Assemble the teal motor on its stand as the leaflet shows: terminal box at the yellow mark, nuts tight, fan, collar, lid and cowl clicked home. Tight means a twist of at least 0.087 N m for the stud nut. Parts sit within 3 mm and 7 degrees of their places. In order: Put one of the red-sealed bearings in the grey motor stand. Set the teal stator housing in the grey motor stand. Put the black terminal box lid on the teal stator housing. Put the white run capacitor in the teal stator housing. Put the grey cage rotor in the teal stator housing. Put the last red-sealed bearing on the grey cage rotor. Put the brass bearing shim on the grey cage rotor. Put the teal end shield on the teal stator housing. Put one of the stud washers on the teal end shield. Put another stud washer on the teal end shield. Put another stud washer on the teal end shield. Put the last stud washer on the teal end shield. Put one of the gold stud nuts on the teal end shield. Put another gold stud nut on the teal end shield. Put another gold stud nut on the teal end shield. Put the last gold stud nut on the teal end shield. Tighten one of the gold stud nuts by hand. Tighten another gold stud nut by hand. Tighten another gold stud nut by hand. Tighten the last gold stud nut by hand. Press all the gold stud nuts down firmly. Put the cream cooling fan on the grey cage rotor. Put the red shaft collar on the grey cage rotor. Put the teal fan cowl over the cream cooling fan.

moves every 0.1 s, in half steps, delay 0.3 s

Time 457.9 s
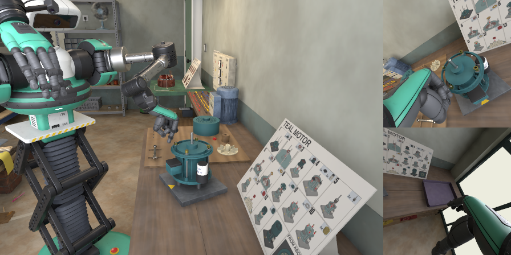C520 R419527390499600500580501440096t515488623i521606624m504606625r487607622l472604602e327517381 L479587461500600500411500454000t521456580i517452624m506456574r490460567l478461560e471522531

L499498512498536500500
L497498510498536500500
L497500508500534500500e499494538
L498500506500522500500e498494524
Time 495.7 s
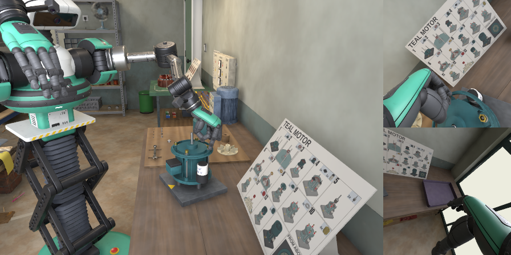C520 R419527390499600500580501440096t515488623i521606624m504606625r487607622l472604602e326516381 L513589451499600500402499521000t521456580i517450625m506456574r490460567l478461560e472522538

L514502531i500498501
L517502521i499494502e499492516
L511500511i500498501e500494506
Li500498501
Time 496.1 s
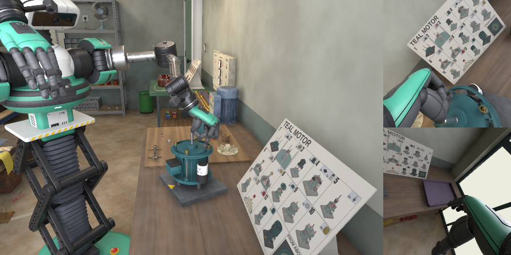C520 R419527389499600501580501440096t515488623i521606624m504606625r487607622l472604602e326516381 L512588455500600500402500521000t521457581i518456623m506456574r490460567l478461560e472522543

hold
hold
L503500490
L507498478
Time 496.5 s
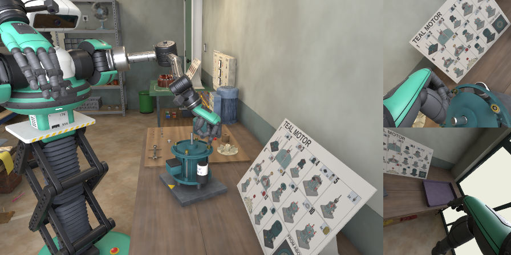C520 R419527389499600501580501440096t515488623i521606624m504606625r487607622l472604602e327517381 L515588458500600500402500521000t521456580i518453624m506456574r490460567l478461560e472521545

L504498472
L496498468i499499500
L486500467
L480500477i500503499
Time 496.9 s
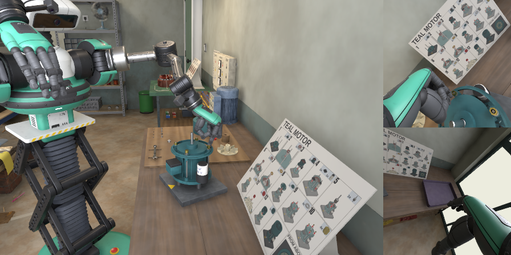C520 R419527390499600500580501440096t515488623i521606624m504606625r487607622l472604602e327517381 L515588456500600500402500521000t521456580i518453624m506456574r490460567l478461560e472521543

L480500499i500501500
L489498517i500499501
L500498528
L506500532i500499500
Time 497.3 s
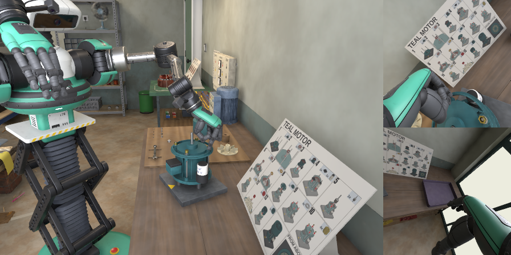C520 R419527389499600501580501440096t515488623i521606624m504606625r487607622l472604602e327517381 L514589450499600500402499521000t521456580i517454624m506456574r490460567l478461560e472522538

L516502533
L519500523
L518500505i498493503e500496494
L511500485e499492482
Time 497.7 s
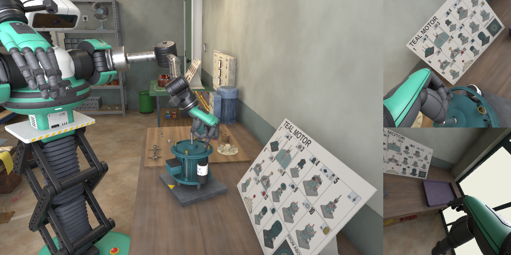C520 R419527389499600501580501440096t515488623i521606624m504606625r487607622l472604602e327517381 L512588454500600500402500522000t521457580i518457623m506456574r490460567l478461560e472522543

L502500472i500498501
L494498470i500501500
L486502473
L483500483i500504499
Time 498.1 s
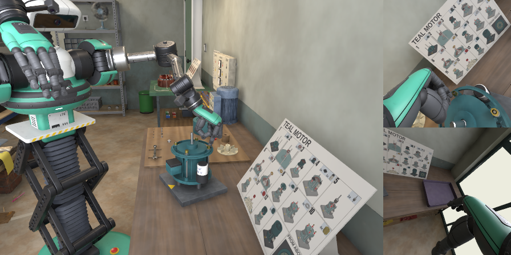C520 R419527390499600500580501440096t515488623i521606624m504606625r487607622l472604602e327517381 L515589456499600500402499521000t521456580i517452625m506456574r490460567l478461560e472521543

L484500501i501504499
L489498515i500501500
L498498526i500499500
L506500530i500498501
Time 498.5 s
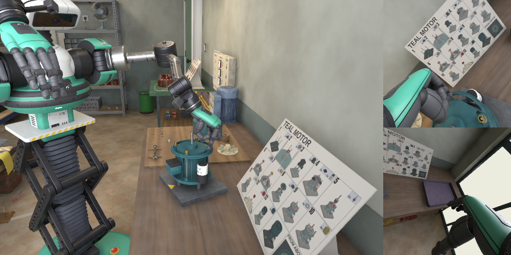C520 R419527389499600501580501440096t515488623i521606624m504606625r487607622l472604602e327516381 L513589450500600500402500521000t521456580i517452624m506456574r490460567l478461560e472521538

L516500533i499498501
L518500525i499496502
L518500505i499495502
L511500483i500498501
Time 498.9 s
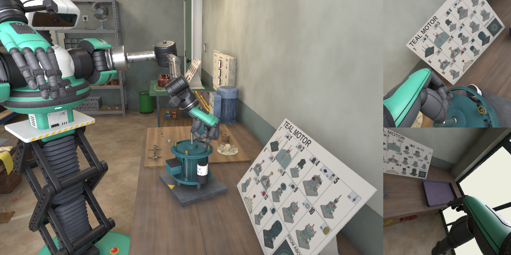C520 R419527389499600501580501440096t515488623i521606624m504606625r487607622l472604602e326516381 L512589454500600500402500522000t521456580i518457622m506456574r490460567l478461560e472521542

L502500472
L494500470
L484498471e500494472
L479500481i500503499
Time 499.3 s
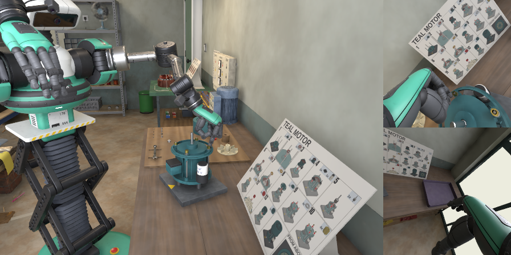C520 R419527390499600500580501440096t515488623i521606624m504606625r487607622l472604602e327516381 L516589456500600500402500521000t521456580i517452624m506456574r490460567l478461560e472522543

L484498499i500503499
L491496515
L498500528
L506502532i500498501
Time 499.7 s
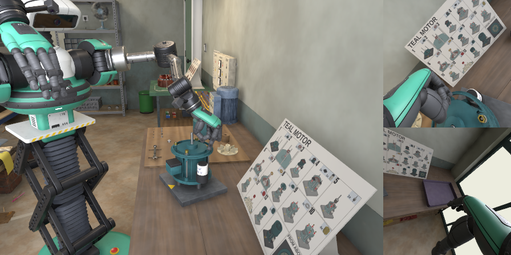C520 R419528389499600501580501440096t515488623i521606624m504606625r487607622l472604602e327517381 L513589450500600500402500521000t521456580i517452625m506456574r490460567l478461560e472521538

L516502533i499498501
L519502523
L518502503i499494502
L509500483i500498501
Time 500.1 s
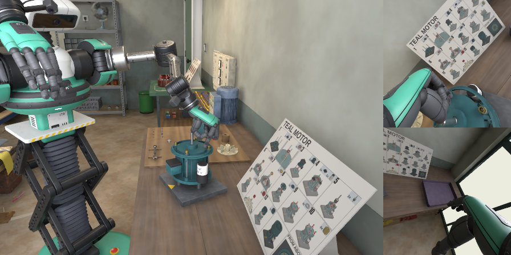C520 R419527389499600501580501440096t515488623i521606624m504606625r487607622l472604602e327517381 L512588454500600500402500522000t521456580i518457623m506456574r490460567l478461560e472521543

L500500472
L494498470
L486498471
L481500479i500503499
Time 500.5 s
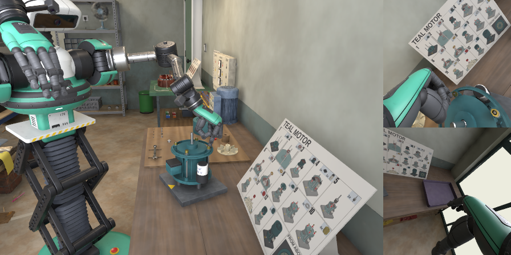C520 R419527390499600500580501440096t515488623i521606624m504606625r487607622l472604602e327517381 L515589456499600500402499521000t521456580i517453624m506456574r490460567l478461560e472522543

L484500499i500504499
L491498517e499490518
L500498528
L506500532
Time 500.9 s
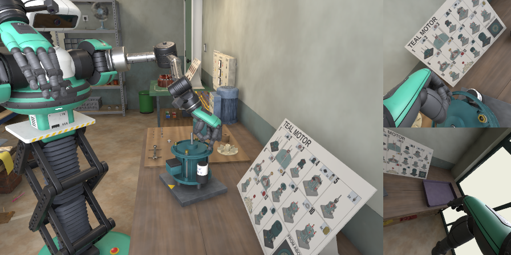C520 R419527389499600501580501440096t515488623i521606624m504606625r487607622l472604602e327517381 L513589450499600500402499521000t521456580i517451625m506456574r490460567l478461560e472522538

L516500535
L520498525i499497501
L520500505
L509502483i500498501
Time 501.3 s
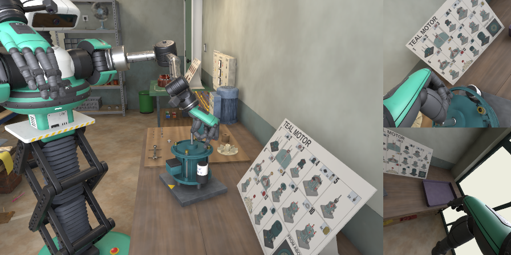C520 R419527389499600501580501440096t515488623i521606624m504606625r487607622l472604602e327517381 L512589454500600500402500522000t521456580i518457623m506456574r490460567l478461560e472521542

L500500470
L494498470
L486498471
L481500481
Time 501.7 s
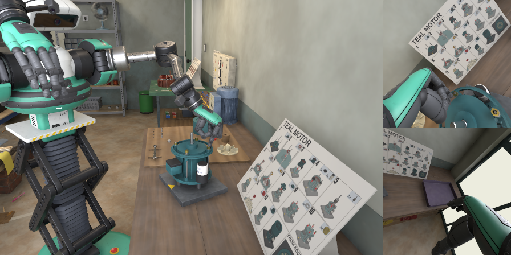C520 R419527390499600500580501440096t515488623i521606624m504606625r487607622l472604602e327517381 L516589456499600500402500521000t521456580i517454624m506456574r490460567l478461560e472521543

L484500499i500503499
L491498517
L500498528
L506500532
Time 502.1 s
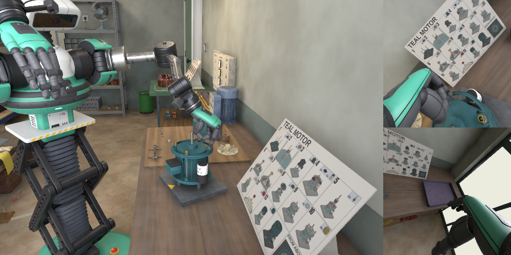C520 R419527389499600501580501440096t515488623i521606624m504606625r487607622l472604602e327517381 L513589450500600500402500521000t521456580i517451625m506456574r490460567l478461560e472522538

L516500535i500499500e498492526
L520500531i499497501
L515500517
hold
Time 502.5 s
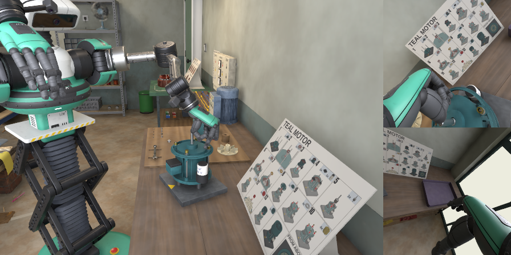C520 R419527389499600501580501440096t515488623i521606624m504606625r487607622l472604602e327517381 L512589453500600500402500522000t521456580i518456623m506456574r490460567l478461560e472522542

Li500499501
hold
hold
hold
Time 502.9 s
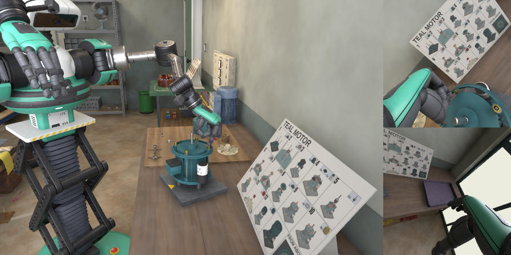C520 R419527390499600500580501440096t515488623i521606624m504606625r487607622l472604602e327517381 L515589458500600500402500521000t521456580i517453624m506456574r490460567l478461560e472521545

L503498490
L503498478
L498500472
L492500467
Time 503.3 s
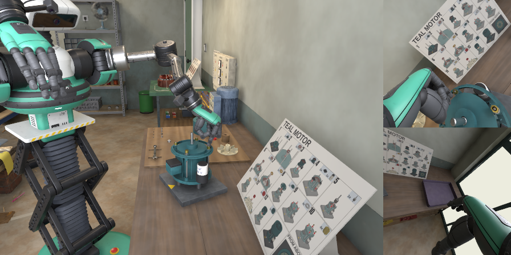C520 R419527390499600501580501440096t515488623i521606624m504606625r487607622l472604602e327517381 L515589458500600500402500521000t521456580i518454624m506456574r490460567l478461560e472521545

L486500463i500499500
L482500465i500503499
L481498485i500502499
L482498505
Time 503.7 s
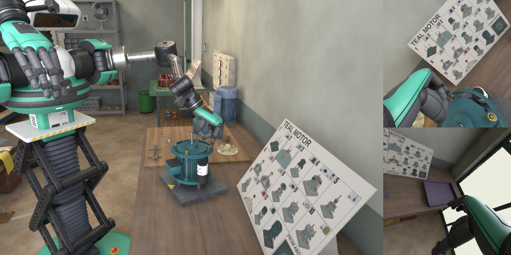C520 R419527390499600500580501440096t515488623i521606624m504606625r487607622l472604602e327517381 L515589454500600500402500521000t521456580i517448626m506456574r490460567l478461560e472521540

L493498518
L503500522i500498501
L504500524i500498501
L506500526
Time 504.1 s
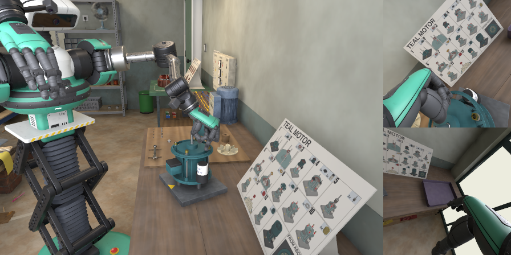C520 R419527389499600501580501440096t515488623i521606624m504606625r487607622l472604602e327517381 L511589449500600500402500521000t521456580i518454624m506456574r490460567l478461560e472521537

L510500531i499497501
L512500529i499496502
L515500515i499495501
L514500499i500499500e501496492
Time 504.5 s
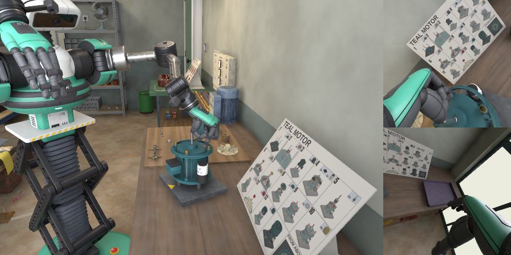C520 R419527389499600501580501440096t515488623i521606624m504606625r487607622l472604602e327517381 L512589454500600500402500521000t521456580i518456623m506456574r490460567l478461560e472522542

L507500486e501496480
L501500478e502500476
L498496472i500498501e500496474
L492498469
